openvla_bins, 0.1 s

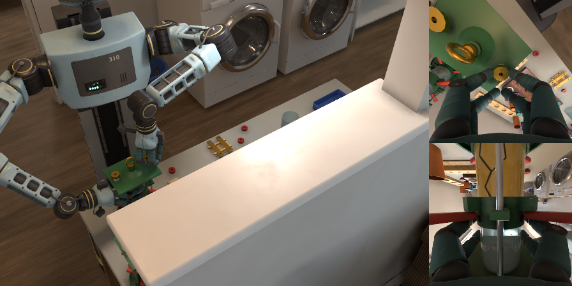R -258 133 1544, 81 -25 52, -56 -58 59, 68, tips 19 -42 131, 19 43 131, -19 38 131, -19 -38 131. L -194 50 1499, 2 70 71, 25 -69 68, 19, tips 19 19 131, 19 -17 130, -19 -8 127, -19 9 127. Base. Camera 1343, -2 -70 -71

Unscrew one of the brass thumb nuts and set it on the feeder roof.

128 128 128 128 128 128 122 128 128 128 128 128 128 128 128 128 128 128 128 127 126 130 127 97 97 10 128 126 127 128 130 127 128 130 128 128 126 128 128 128 128
